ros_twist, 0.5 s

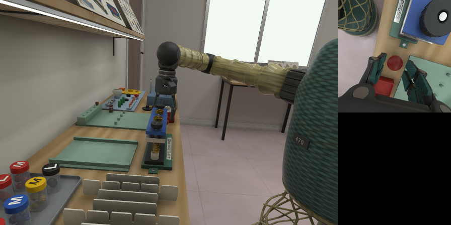R 571 -274 66, 0 0 -100, 100 -7 0, 52. Base. Camera 616 493 315, -8 -95 -30, -100 6 7

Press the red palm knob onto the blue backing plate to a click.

twist: {linear: {x: 0.003, y: -0.001, z: -0.024}, angular: {x: 0.00, y: 0.00, z: 0.00}}
gripper: {position: 0.052}
cmd_vel: {linear: {x: 0.000, y: 0.000}, angular: {z: 0.000}}
